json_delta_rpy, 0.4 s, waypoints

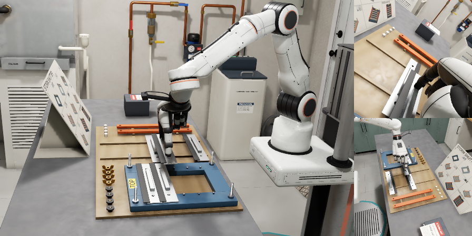R 574 90 91, 1 -1 -100, 0 -100 1, 82, tips 21 -4 177, 21 135 178, 9 64 89, -15 60 80, -31 59 72. Base. Camera 795 1361 645, -19 -92 -34, -98 18 5

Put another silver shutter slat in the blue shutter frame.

{"arm": {"position": {"x": -24.7, "y": 114.4, "z": -3.9}, "rotation": {"roll": 0.4, "pitch": 0.7, "yaw": -0.1}, "grip": 0.49, "thumb": {"thumb_x": 0.1, "thumb_y": 20.9, "thumb_z": 2.5}, "index": {"index_x": 0.8, "index_y": -21.1, "index_z": 1.7}, "middle": {"middle_x": 0.0, "middle_y": -0.6, "middle_z": 0.3}, "ring": {"ring_x": -0.3, "ring_y": 0.4, "ring_z": -0.5}, "little": {"little_x": 0.8, "little_y": -0.3, "little_z": 0.5}}, "base": {"forward": -0.1, "left": -0.1, "turn_left": 0.0}}
